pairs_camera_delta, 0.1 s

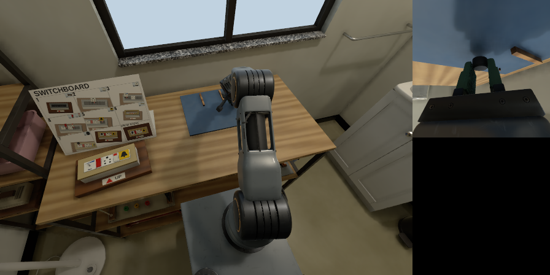R 153 -201 949, 25 21 94, -83 -45 32, 25. Base. Camera 713, 0 -57 -82

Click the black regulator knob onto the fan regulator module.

position x=-29 y=+6 z=-32 rotation rx=-0.3 ry=-0.1 rz=-0.2 grip=-9 | base forward=+0 left=+0 turn_left=+0.0
